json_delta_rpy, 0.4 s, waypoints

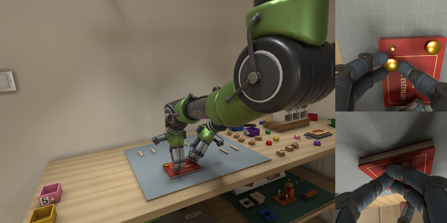R 476 141 42, 8 61 -79, -98 20 5, 0, tips 0 -5 144, 12 3 144, -12 4 146. L 436 224 50, 0 0 -100, 99 -13 0, 11, tips 0 17 146, 12 -12 146, -12 -11 147. Base. Camera -150 474 415, 90 -35 -24, -38 -92 -7

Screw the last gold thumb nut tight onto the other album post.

{"right": {"position": {"x": -0.9, "y": -1.6, "z": -3.3}, "rotation": {"roll": -0.2, "pitch": 0.2, "yaw": 0.0}, "thumb": {"thumb_x": 0.0, "thumb_y": 1.9, "thumb_z": -0.4}, "index": {"index_x": 0.0, "index_y": 1.8, "index_z": 1.3}, "middle": {"middle_x": 0.0, "middle_y": -0.5, "middle_z": -0.5}}, "left": {"position": {"x": 3.0, "y": 16.0, "z": -2.7}, "grip": 0.00, "thumb": {"thumb_x": 0.0, "thumb_y": -4.5, "thumb_z": -2.0}, "index": {"index_x": 0.0, "index_y": 2.4, "index_z": -1.2}, "middle": {"middle_x": 0.0, "middle_y": 4.7, "middle_z": -1.8}}}
